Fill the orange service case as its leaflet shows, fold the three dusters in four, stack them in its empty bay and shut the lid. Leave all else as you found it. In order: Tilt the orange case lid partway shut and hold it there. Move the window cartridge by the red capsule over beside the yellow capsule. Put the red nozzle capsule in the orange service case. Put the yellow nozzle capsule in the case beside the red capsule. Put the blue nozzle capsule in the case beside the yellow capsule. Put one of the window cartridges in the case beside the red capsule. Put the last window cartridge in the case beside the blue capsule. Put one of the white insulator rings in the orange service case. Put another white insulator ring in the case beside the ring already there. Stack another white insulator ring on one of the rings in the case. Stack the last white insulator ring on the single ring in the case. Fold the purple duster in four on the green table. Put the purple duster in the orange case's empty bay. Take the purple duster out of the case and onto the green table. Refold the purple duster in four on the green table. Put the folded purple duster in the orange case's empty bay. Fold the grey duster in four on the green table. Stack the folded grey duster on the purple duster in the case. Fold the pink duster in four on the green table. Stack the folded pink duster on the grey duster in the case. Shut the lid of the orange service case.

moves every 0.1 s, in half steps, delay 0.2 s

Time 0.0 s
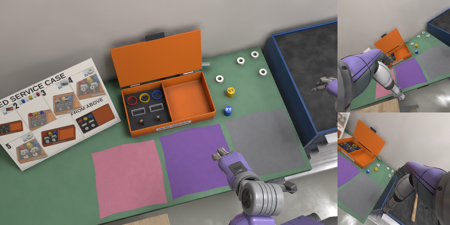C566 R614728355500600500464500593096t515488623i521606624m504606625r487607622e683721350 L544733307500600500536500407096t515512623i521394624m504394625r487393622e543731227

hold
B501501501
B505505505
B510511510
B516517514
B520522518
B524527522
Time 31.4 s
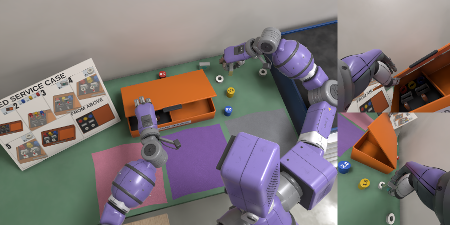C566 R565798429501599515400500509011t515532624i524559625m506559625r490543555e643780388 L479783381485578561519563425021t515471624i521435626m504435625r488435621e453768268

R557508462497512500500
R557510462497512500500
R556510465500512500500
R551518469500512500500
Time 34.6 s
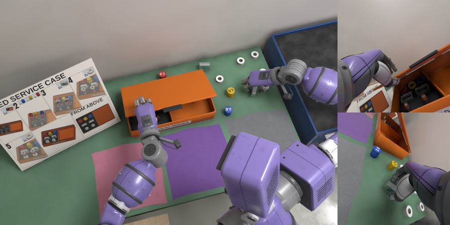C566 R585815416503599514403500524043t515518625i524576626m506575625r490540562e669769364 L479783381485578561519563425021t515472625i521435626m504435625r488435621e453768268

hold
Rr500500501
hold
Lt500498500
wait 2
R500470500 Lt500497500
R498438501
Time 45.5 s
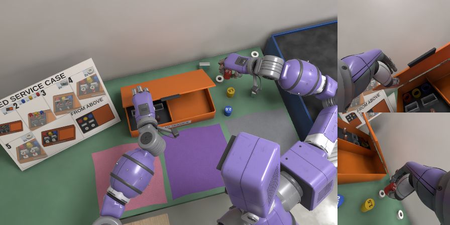C566 R557793423490597522416479551024t515526624i524564626m506566625r490542556e650778384 L477773389485579559519561423021t515471624i521435626m504435625r488435621e455761275

L487466548497500500500
L487472551e520474542
L487474551
L487478551500500500500
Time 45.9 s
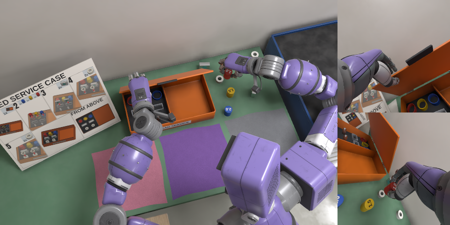C566 R557793423489597523416479551023t516526624i524564626m506566625r490543555e650778384 L475766399486580558519559422020t515471624i521435626m504435625r488435621e459756283

L487482551
L491492533500500500500t500499500
hold
hold
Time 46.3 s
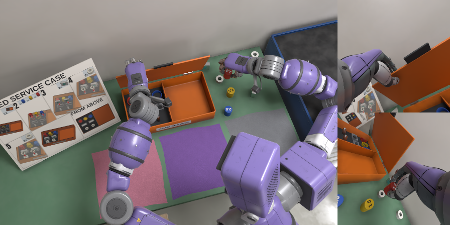C566 R557793423489597522416479551023t516526624i524564626m506566625r490543555e650778384 L473762409486581557519559421019t515470624i521435626m504435625r488435621e462754291

L499500498
L500500503t500503500i500498500m500498500r500498500
R500500500t500515496 L495500518t500509500i500492500m500492500r500492500
L491502533t500510500
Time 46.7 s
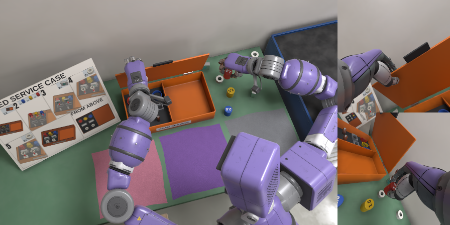C566 R557793423489597522416479551023t516526624i524564626m506566625r490543555e650778384 L473762409486581557519559422022t515471624i521434626m504434625r488433621e462754291

L490504541t500508500
L488502542t500505500
L490504541
L490506541
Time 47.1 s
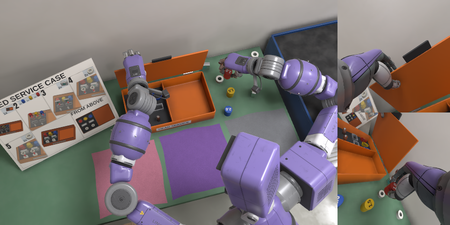C566 R557793423489597522416479551023t515527624i524564626m506566625r490543555e650778384 L471763416486581557519559421039t515481624i521428626m504428625r488427621e466754298

L489508537t501499500e522496531
L491506533e520498525
L494506529t501498500
L494508526t500498500
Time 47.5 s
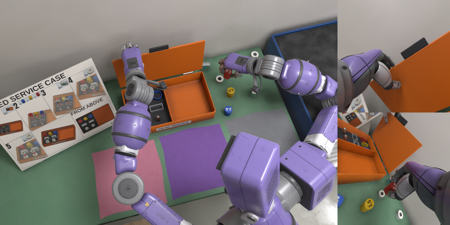C566 R557793423490597522416479551023t515527624i524564626m506566625r490543555e650778384 L469764424486581557519559421039t515482624i521427626m504427625r488427621e470754305

L493508522t500498500
L494506519
L495504518
L497500517
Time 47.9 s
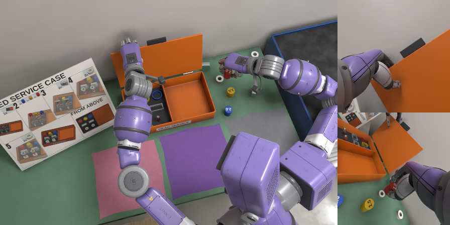C566 R557793423489597522416479551023t515527624i524564626m506566625r490543555e650778384 L467766429486581557519559421037t515480624i521427626m504427625r488427621e474756309

hold
hold
hold
L498490501
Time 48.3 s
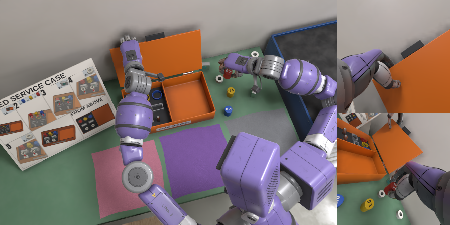C566 R557793423489597522416479551023t515527624i524564626m506566625r490543555e650778384 L467766431486581557519559422037t515480624i521427626m504427625r488427621e476757311

L498480501
L500472500
L502474499
L502474499
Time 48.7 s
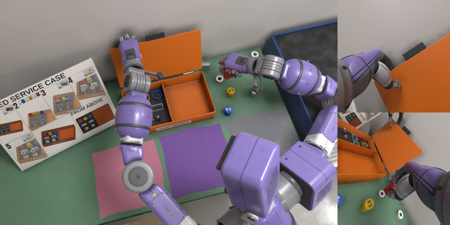C566 R557793423489597522416479551023t515527624i524564626m506566625r490543555e650778384 L467762432486581557519559422037t515480624i521427626m504427625r488427621e477755312

L499472496
L498464470497500500500
L493458441497502500500
L485464420494504499500e454474427
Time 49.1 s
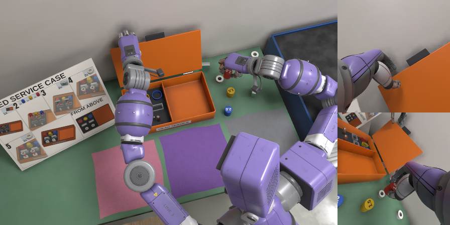C566 R557793423489597522416479551023t515527624i524564626m506566625r490543555e650778384 L467755427486581556519558421037t515480624i521427626m504427625r488427621e477752311

L477482416492504499500
L473492414490506497500
L473498414490506497500
Ri498491497m501494498 L471500410489506498500
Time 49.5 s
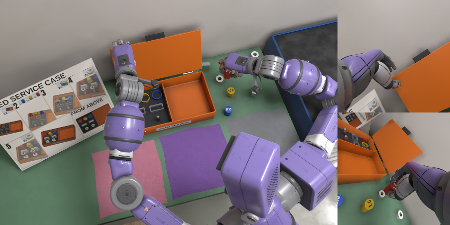C566 R557793423489597522416479551023t515527624i524564626m506566625r490543555e650778384 L463751412488584554517555418037t515480624i521427626m504427625r488427621e467749296

L472500412489508498500e470502430
L470506413488508496500e474504428
L470514416486508498500e477512433
L468522417484508499500e481514438
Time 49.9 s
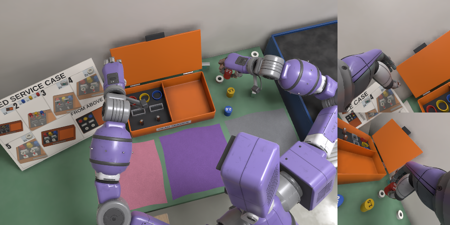C566 R557793423489597522416479551024t515526624i524564625m507566625r490543555e650778384 L457751393492587548514549414037t515480624i521427626m504427625r488427621e460750280

L467530418483508497500
L467534423483508497500
L469536424483510497500
L470538426483510497500
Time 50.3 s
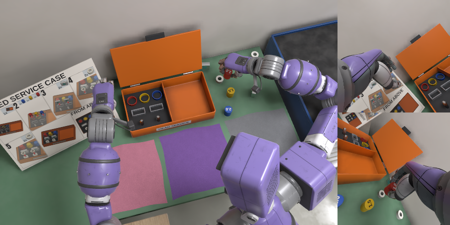C566 R557793423489597522416479551024t515526624i524564625m507566625r490543555e650778384 L450757376495592539510539408037t515480624i521427626m504427625r488427621e456754268

L469540424482510498500
L467540425482508498500e497514453
L468538427484508499500e498514455
L468538427484510499500e498516460
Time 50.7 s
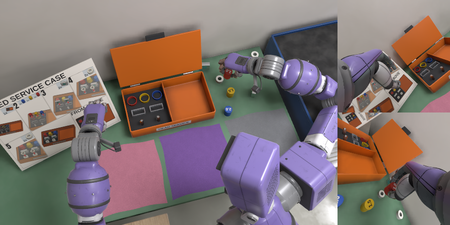C566 R557793423489597522416479551024t515526624i524564625m507566625r490543555e650778384 L443766359498596527504528404037t515480624i521427626m504427625r488427621e454758257

L470538430482510498500e502512462
L482524457e501508480
L493510483e500504493
hold
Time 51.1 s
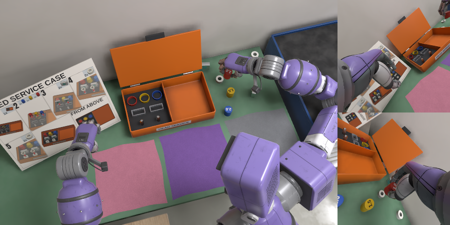C566 R557793423489597522416479551024t515526624i524564625m507566625r490543555e650778384 L438773346500598518498518402037t515480624i521427626m504427625r488427621e454761250

hold
R471500494500506500500
R442498484500514500500
R428498482500516500500 L498500501
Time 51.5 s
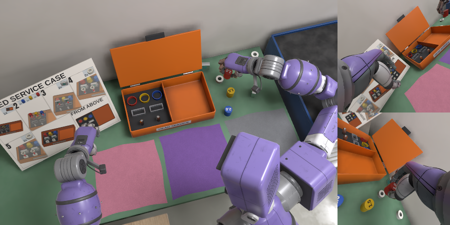C566 R555793422490597523417479552024t515526624i524564625m507566625r490543555e648779385 L438773345500598517498517402037t515480624i521427626m504427625r488427621e454761250

R428498482502516499500
R428498482502518499500
R428498482500518500500
R428498482500516500500
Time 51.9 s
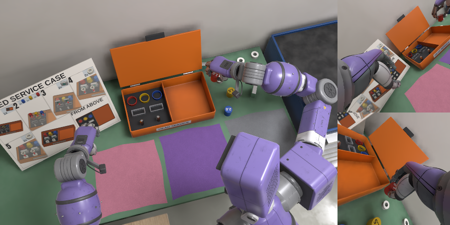C566 R540793419493597524424479562024t515526624i524564625m507566625r490543555e630782394 L438773346500598517498517402037t515480624i521427626m504427625r488427621e454761250

R430498484500516500500
R430498484500516500500e413492512
R430498484501516502500t503515496i499492498m499494498
R430498484503516500500
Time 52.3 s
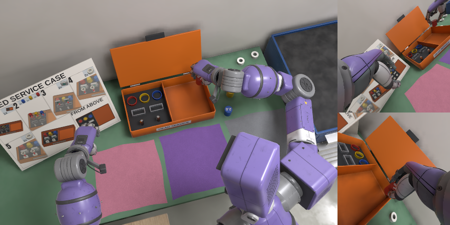C566 R525792415496597524432480571024t515526624i524564625m507566625r490543555e611783398 L438773346500598517498517402037t515480624i521427626m504427625r488427621e454761250

R430498484502516499500
R430498484500516500500
R430498484501514502500
R431500485501514502500
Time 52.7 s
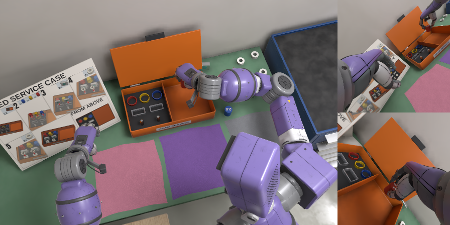C566 R508792412499597524442480579024t516526624i524564626m506566625r490543555e592781397 L438773346500598517498517402037t515480624i521427626m504427625r488427621e454761250

R431500485501514502500
R432500487500512503500e429484476
R429500486500510503500e429482472
R428500488500510503500e431484468
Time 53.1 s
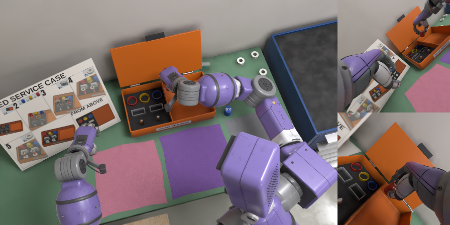C566 R496792409501597524449479584024t516526624i524564626m506566625r490543555e576779393 L438773346500598517498517402037t515480624i521427626m504427625r488427621e454761250

R428500488500510503500t501515496
R430500491501510502500
R430502488501510502500
R430504488500510503500
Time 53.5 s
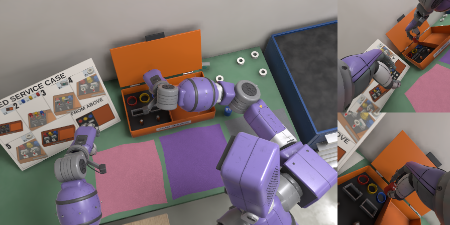C566 R480792407501597524456479588024t516526624i524564626m506566625r490543555e561775385 L438773346500598517498517402037t515480624i521427626m504427625r488427621e454761250

R430508488500510503500
R438520492500508503500e449482448
R445536492500506503500e458482454
R464552498e481490477
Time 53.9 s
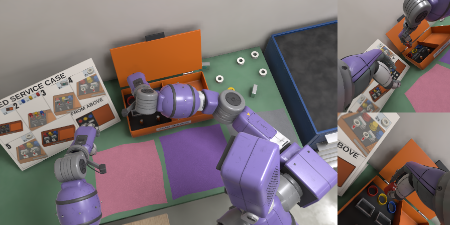C566 R466794404502597523463480591023t516526624i524564626m506566625r490543555e548772373 L438773346500598517498517402037t515480624i521427626m504427625r488427621e454761250

R480560499501500502500e491506491
R492542503e500510500
Re501502502
hold
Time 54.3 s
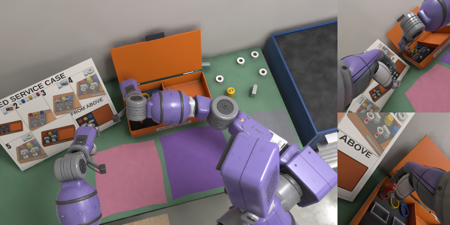C566 R461805404502597523464479591023t516526624i524564626m506566625r490543555e544772370 L438773346500598517498517402037t515480624i521427626m504427625r488427621e454761250

Rt500515496
hold
hold
R500502500
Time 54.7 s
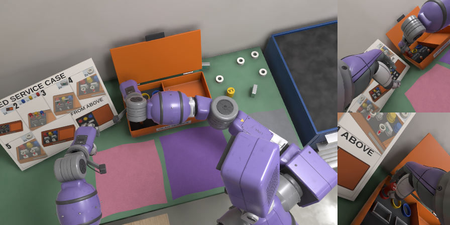C566 R461805404502597523464479591023t515527624i524564626m506566625r490543555e545771370 L438773346500598517498517402037t515480624i521427626m504427625r488427621e454761250

R498506501
R500508503
R500508500
R500508500
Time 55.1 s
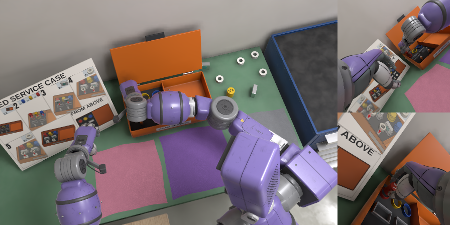C566 R461806405502597523464479591023t515527624i524564626m506566625r490543555e545772370 L438773346500598517498517402037t515480624i521427626m504427625r488427621e454761250

R500508500
R500508500
R500510500
R500510500
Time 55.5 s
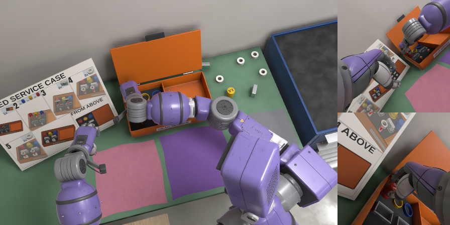C566 R461807405502597523464479591023t515527624i524564626m506566625r490543555e545773370 L438773346500598517498517402037t515480624i521427626m504427625r488427621e454761250

R500508500
hold
hold
hold
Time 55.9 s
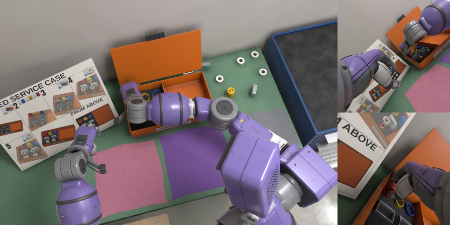C566 R461809405502597523464479591023t515527624i524564626m506566625r490543555e545774370 L438773346500598517498517402037t515480624i521427626m504427625r488427621e454761250

R500502500
hold
R502502499
hold
R500502500
hold
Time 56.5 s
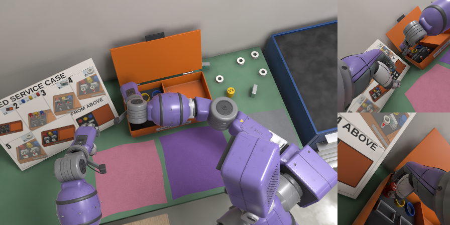C566 R461809404502597523464479591023t515527624i524564626m506566625r490543555e545774371 L438773346500598517498517402037t515480624i521427626m504427625r488427621e454761250

Rt502511497i499493498m500496499
Rt501504499i500498499m500498499
Rt500499500i500501500m500501500
Rt500499500i500502500
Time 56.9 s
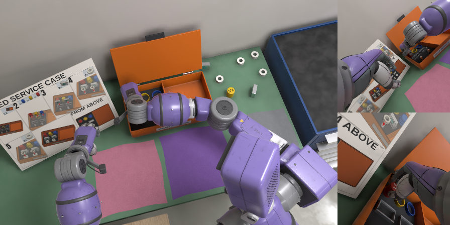C566 R461809405502597523464479591024t515526624i524564626m506566625r490543555e545774370 L438773346500598517498517402037t515480624i521427626m504427625r488427621e454761250

Rt500499500i500502500m500502500
Rt500498500i500503500m500503500
Rt500497500i500503500m500504500
Rm500505500
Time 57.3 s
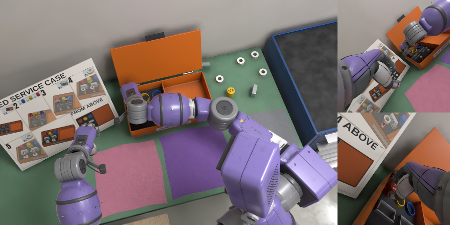C566 R461809404502597523464479591028t515524624i524566625m506567625r490543555e545774370 L438773346500598517498517402037t515480624i521427626m504427625r488427621e454761250

Rt500499500m500506501
Rt500501500m500506501
Rt500501500m500506501
Rm500506501
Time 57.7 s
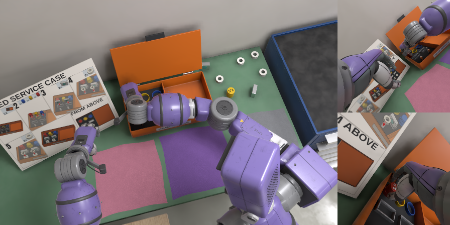C566 R461809404502597523464479591032t515522624i524569625m506568625r490543555e545774370 L438773345500598517498517402037t515480624i521427626m504427625r488427621e454761250

Rm500506501
R500500503
R500494503m500506502
R500490503m500506502
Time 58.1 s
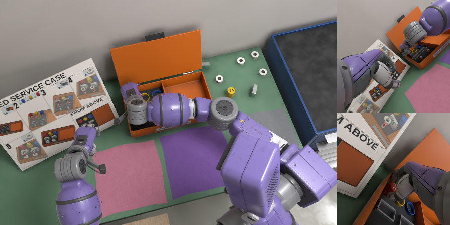C566 R461809404502597523464479591032t515522624i524569625m506570625r490543555e545774370 L438773345500598517498517402037t515480624i521427626m504427625r488427621e454761250

R501488502m500505501
R500486500i500501500m500501500r500499501
R499484498i500502500m500497499r500499503
R500484497m500495499r500499505
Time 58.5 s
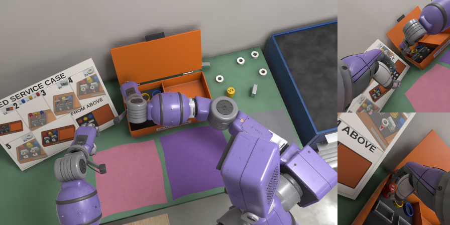C566 R461807405502597523464479591035t515522624i524569625m506575626r490543555e545773370 L438773346500598517498517402037t515480624i521427626m504427625r488427621e454761250

R505480497t500501500r500499505e502480503
R508474497r500499506e506470505
R508468497m501499500r500499505
R508470497r500499504
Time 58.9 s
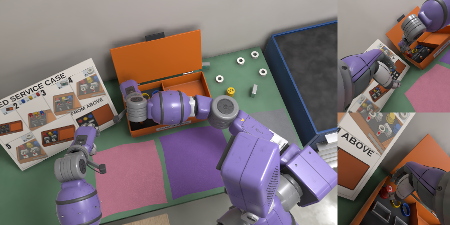C566 R462802404502597523464479591033t515523624i524571626m506571625r490541562e545769371 L438773346500598517498517402037t515480624i521427626m504427625r488427621e454761250

R506480498
hold
Rr500500501
hold
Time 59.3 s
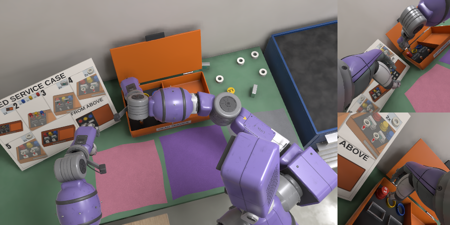C566 R463798403502597523464479591032t515523624i524571626m507570625r490540566e546766371 L438773346500598517498517402037t515480624i521427626m504427625r488427621e454761250

R504498499500498500500t500497500i499502500m500503500
R528486495500492500500t500492500i499508500m500508500
R556474492498484501500
R574472497498480501500i500505500
R579478501498480501500e591496566
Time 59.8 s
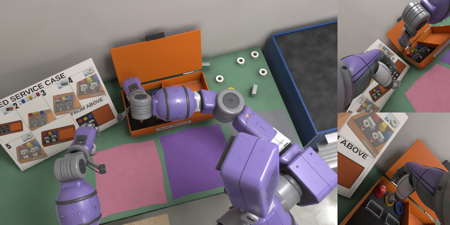C566 R468795402500597523459479589045t515517625i523577626m507577625r490540566e553766378 L438773346501598518498518402037t515480624i521427626m504427625r488427621e454761250

R578488503497480502500e589498557
R579492508497478502500e599502553
R581498511496478501500
R582498513497480500500
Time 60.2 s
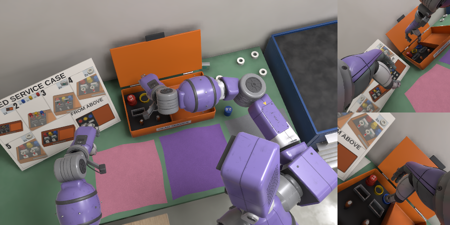C566 R484792403494597522446478582048t515515624i523578626m507578625r490540566e573765391 L438773346500598518498518402037t515480624i521427626m504427625r488427621e454761250

R581496514497480500500
R581500514496480501500
R581500514497478502500
R580502512497478502500e603508508
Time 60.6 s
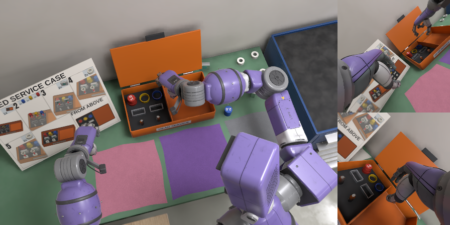C566 R501791405490598519435479573048t515515624i523578626m507578625r490540566e593769397 L438773346500598518498518402037t515480624i521427626m504427625r488427621e454761250

R580500512497480500500
R578500513497480500500
R579502515496480501500
R580502517497480502500
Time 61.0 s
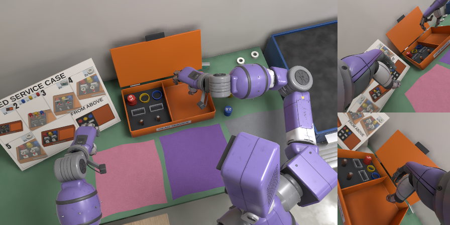C566 R518792408487598516425479562048t515515624i523578626m507578625r490540566e614771397 L438773346500598517498518402037t515480624i521427626m504427625r488427621e454761250

R579500515497480502500
R580502512497480502500
R580504512498480501500
R578508513497482500500
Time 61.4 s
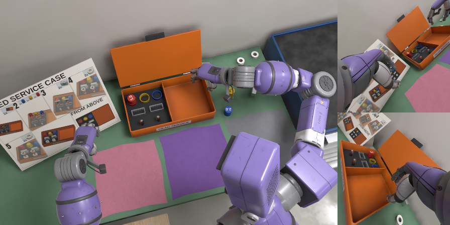C566 R537792411482598512416479549048t515515624i524578626m507578625r490540566e635774392 L438773346500598518498518402037t515480624i521427626m504427625r488427621e454761250

R577512512497484500500
R577518512498486501500
R573524510498488501500
R570532509500488500500
